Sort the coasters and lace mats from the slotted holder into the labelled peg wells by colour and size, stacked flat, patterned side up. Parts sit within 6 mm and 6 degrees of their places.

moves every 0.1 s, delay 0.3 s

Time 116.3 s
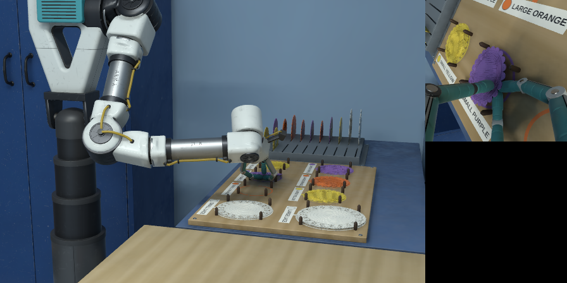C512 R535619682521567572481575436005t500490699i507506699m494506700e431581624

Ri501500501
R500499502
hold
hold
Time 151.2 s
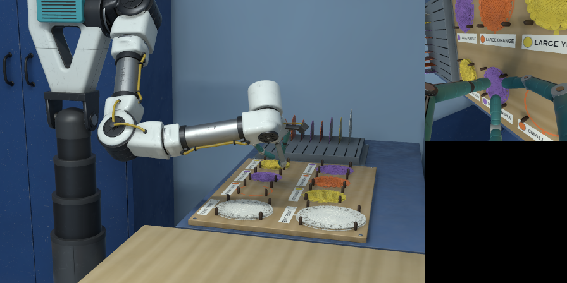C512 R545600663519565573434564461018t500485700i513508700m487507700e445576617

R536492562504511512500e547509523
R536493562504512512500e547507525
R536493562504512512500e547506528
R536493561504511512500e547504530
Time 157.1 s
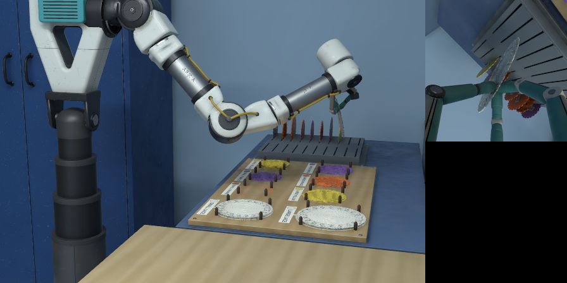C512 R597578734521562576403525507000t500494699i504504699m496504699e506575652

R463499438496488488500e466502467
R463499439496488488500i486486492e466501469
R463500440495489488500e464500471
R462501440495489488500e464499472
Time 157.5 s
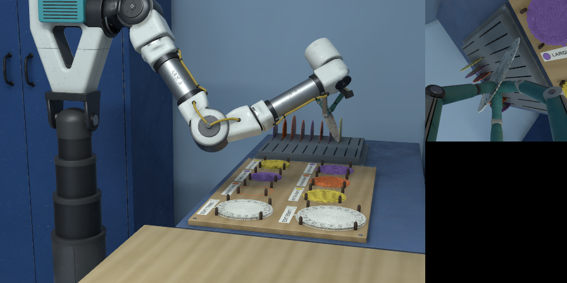C512 R585577712521563575408539493000t500493700i504503699m496503699e495577640

R462502440496489488500e460493465
R462504440496488488500e457487461
R461504441496488488500e457486465
R461504441495489488500m514486492e456483466
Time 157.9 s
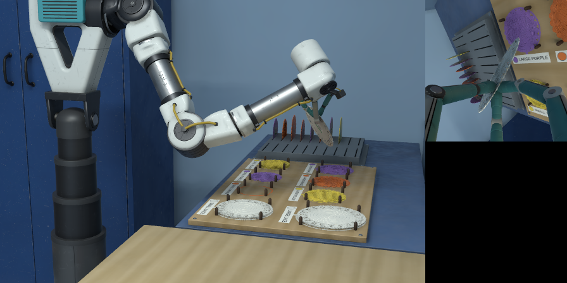C512 R573577691520564574416551480000t500493700i504503699m496503699e481578629

R461505442495489488500e455482468
R461506442495489488500
R461507442496489488500
R461507442496489488500
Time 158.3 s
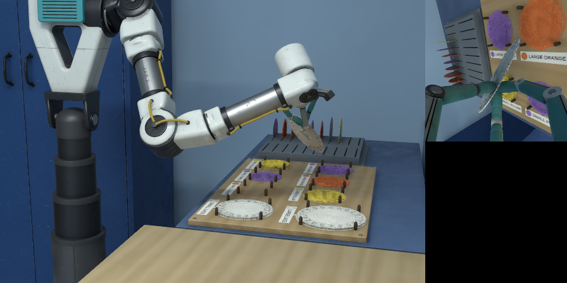C512 R560579671520564574428561467000t500493700i504503699m496503699e466574617

R461508443496489488500e466490491
R460509443496489488500i487485492e468490492
R460511444495489488500e470490494
R460512444495489488500e469483488
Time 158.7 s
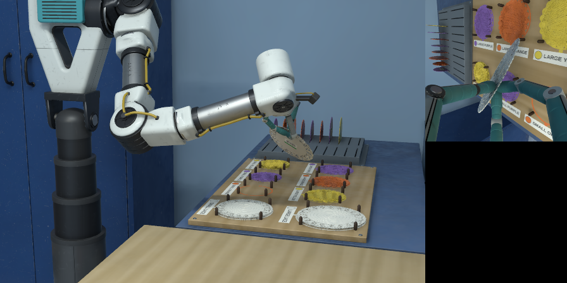C512 R547582650520565573442568455000t500493700i504503699m496503699e450569609

R460512445495488488500e469477486
R460513444495489488500
R460515445496490489500
R460519447496491490500i487486493m513486493
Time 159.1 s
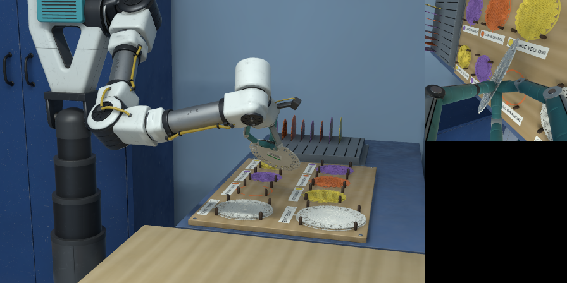C512 R534586631520566573459573445000t500493700i505503699m496503699e438565607

R465524454497493493500
R471529463
R483539479499498498500e500506504
R492547493e505513508
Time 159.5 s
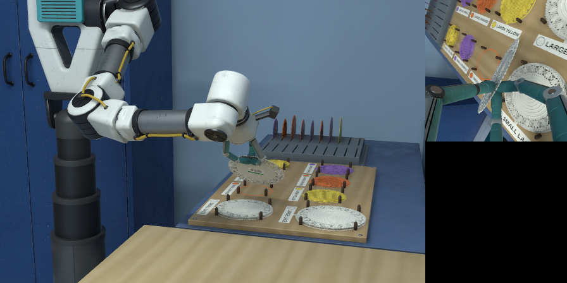C512 R520591611521566572476575438000t500493700i505503699m496503699e428558603

R498549503e508517510
R501544505t500513495i491489495m509489495e508514509
R501533505t500504498i497496498m503496498
R500522505t500499500i500499499m500500499
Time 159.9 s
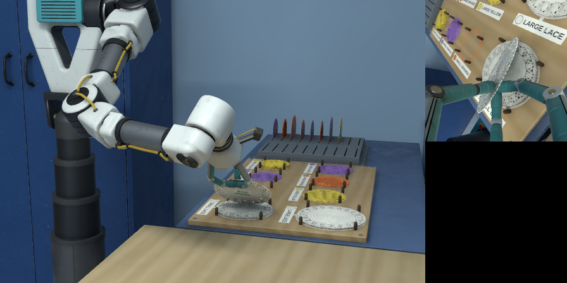C512 R513603602521566572482575437000t500493700i505503699m496503699e426559604

R500511504t500499500i501499499m499500499
Rt500498500i502499499m498499499
Rt500499500i502500500m498499500
Rt500496500i505501500m495501500
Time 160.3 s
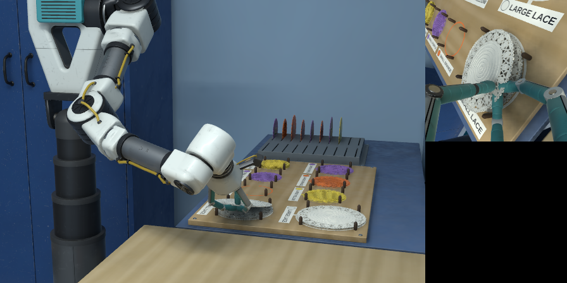C512 R513616603520566572482575437002t500492699i505505700m495505700e428563607

Rt500490500i511504500m489504500
Rt500490500i511504500m488504500
Rt500495500i506503500m494502500
Rt500501500i500501500m500501500
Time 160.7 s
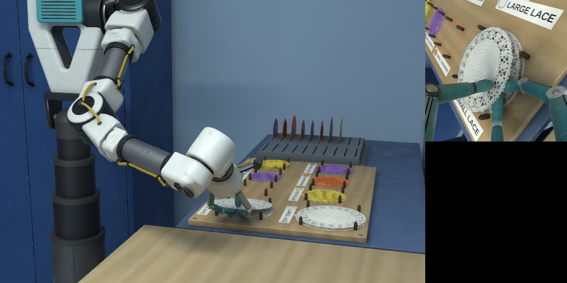C512 R514618603520566572482575436008t500488699i508506699m492506699e428563607

R500499502i498499500m502499500
hold
hold
R500499502
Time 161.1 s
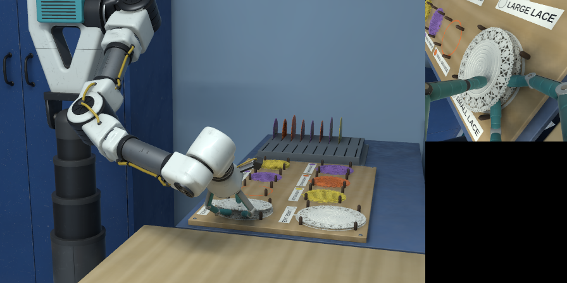C512 R514618603520566572482575436027t500480699i517510699m483510699e428563607

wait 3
R497498492
R494497482
R492494477
R493491481t500503500i498499500m502499500
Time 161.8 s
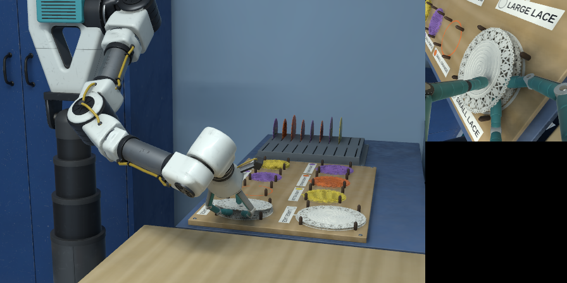C512 R514618604520567572482575436024t500481699i516509699m484509699e428564607

R499488501499500499500t500503499i497498499m504498499
R507486522499499498500t500508498i490494497m510494497e497506506
R514484543499497496500t500501500i499499500m502499500e494514513
R520482557498495494500t500505499i494497498m506497498e495518516
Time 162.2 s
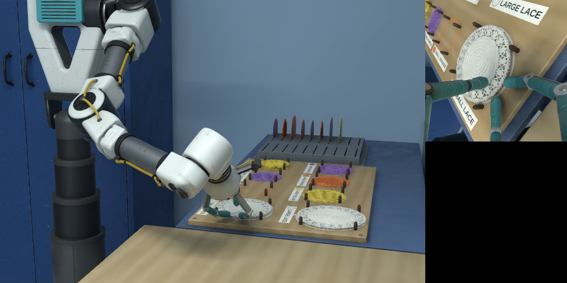C512 R512617597520566572482575436023t500482699i516509699m484509699e429561604

R523481564498493491500t500497501i504502502m496503502e498520517
R525482566498491489500e503520517
R526483566498490488500e508519516
R528485566498489487500e512519515
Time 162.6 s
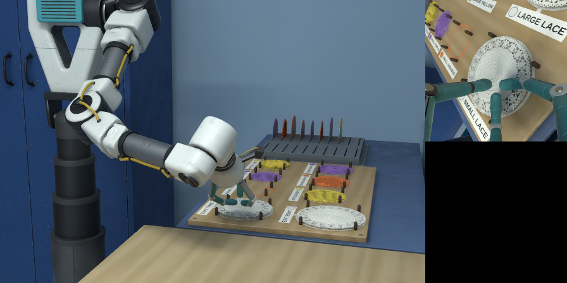C512 R516612608521567571486574435011t500487698i510506698m490505698e427564608

R529487566497489487500i501501500e516519514
R530488565498489487500e520519514
R531488565498489487500e524518514
R532489565498489487500e527518515
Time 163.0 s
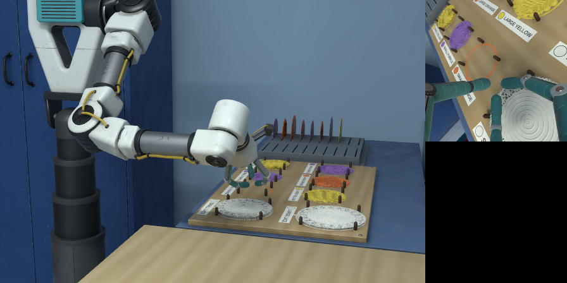C512 R525607630521566572503573431017t500485699i513507699m487508700e427570613

R532490565497489487500e530517515
R532491564497489487500e532516515
R532492564497490487500e535515516
R533492564497490487500e537514516
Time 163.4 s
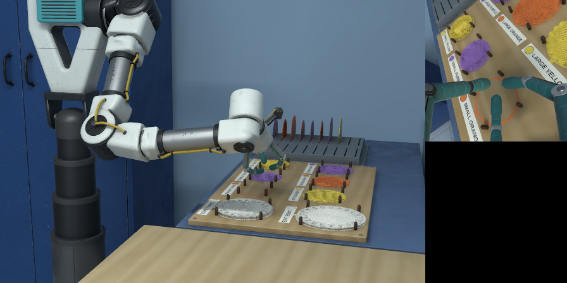C512 R535603652522565572523569431018t500485699i514508699m487508700e434576618

R534493564497490487500e540513517
R534493564497489487500e542511518
R534494563497489487500e543510520
R534494563497489487500e544508521
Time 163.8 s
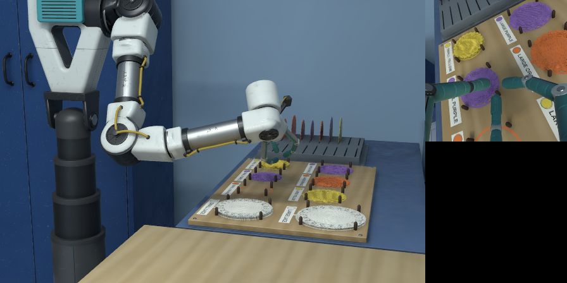C512 R547601673522565573541561433018t500485699i514508699m487508700e445581623

R534495563497489487500e545506523
R535495563498490486500e546504524
R535496563498490486500e546502526
R536496563497490487500e547500527
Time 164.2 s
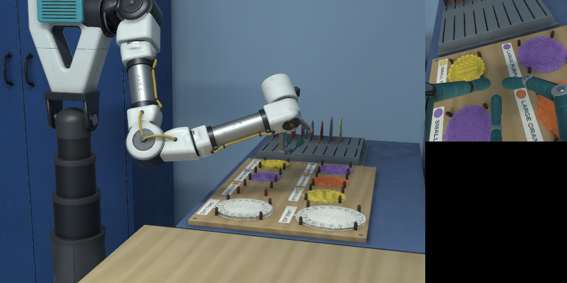C512 R559599695522564574558552437018t500485699i514508699m487508700e459585630

R536496563497490487500e548498529
R536497562497490487500e547496531
R536498561497489487500e546494533
R536498561497489486500e545491535
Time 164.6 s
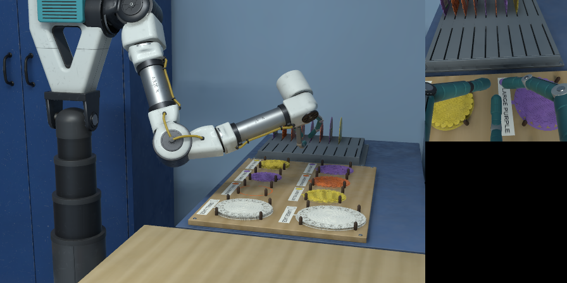C512 R571598716523563575573540444018t500485699i514508699m487508700e474586638

R536498561497490486500e544489536
R536498561497490487500e543487538
R536499561497490487500e542484541
R536500561497490487500e541482544
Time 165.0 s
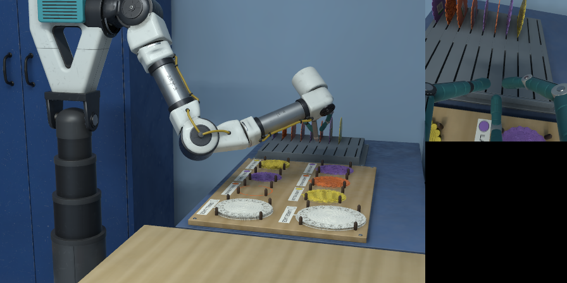C512 R584598737522562575585526454018t500485699i514508699m487508700e490584649

R536501561497491488500e538480546
R535501559498492489500e536478549
R532502554499494492500e531478548
R527503546499497494500e524479544
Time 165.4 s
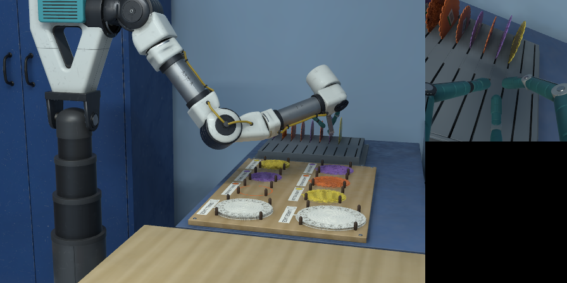C512 R596598758522561576593511464018t500485699i514508699m487508700e505579662

R518505534e516485534
R509505523
R503504512
hold
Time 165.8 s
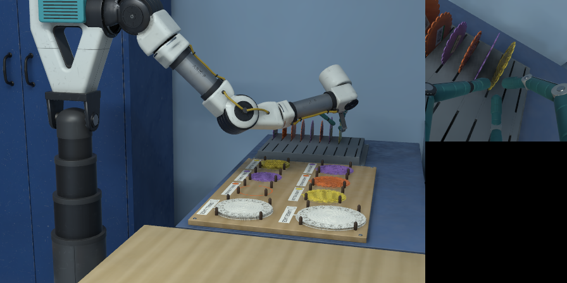C512 R608599778521561576596501472018t500485699i514508699m487508700e515572678

hold
hold
hold
hold
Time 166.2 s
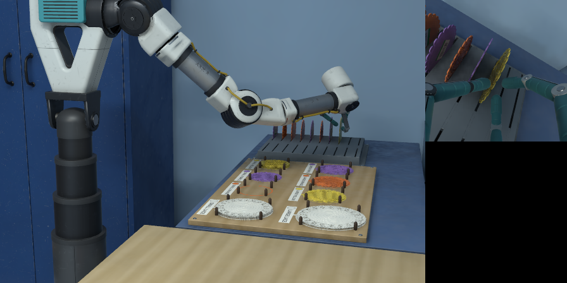C512 R611601784522561576596500472018t500485699i514508699m487508700e517570683

hold
R498497497
hold
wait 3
R500502504t500504500i496498500m504497500
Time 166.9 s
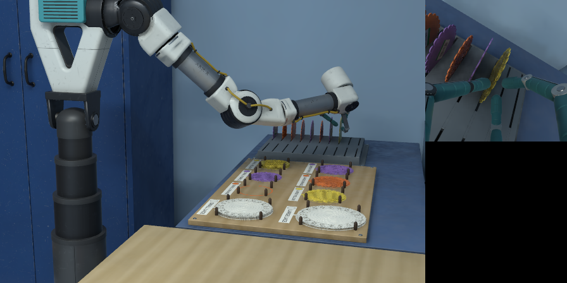C512 R611601783522561576596500472018t500485699i514508699m487508700e517570683

R501506509
R502507511t500504500i496498500m505497500
R501506508500499500500t500504500i496497500m505497500
R500502504t500504500i496497500m505497500
Rt500504500i496497500m505497500
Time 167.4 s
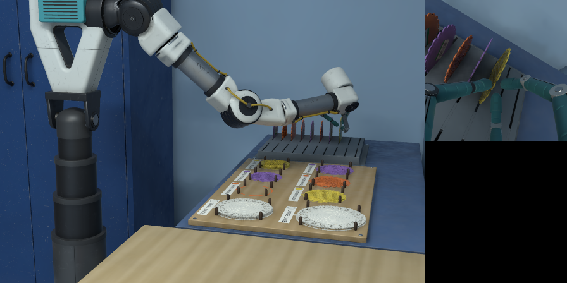C512 R611602784522561576596500472011t500488699i511506699m490506700e517570684

Rt500499500i495497500m500500499
R498498500t500501500i498499499m502498499
Rt500506498i494497497m507495497
R498497499t500511497i489494495m513492495
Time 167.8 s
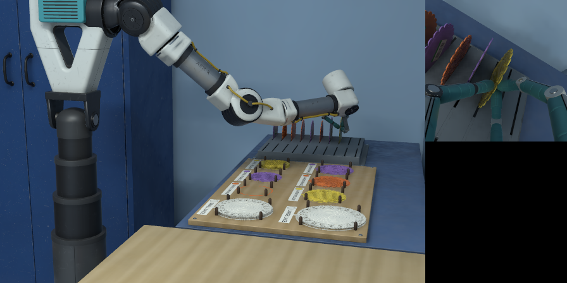C512 R612604787522561576596500473003t500491700i507504700m495504700e518569686

R498493497t500511496i487492494m514491494
R497486493m514491494
R496472487t500510496e503497491
R494462482e504496486
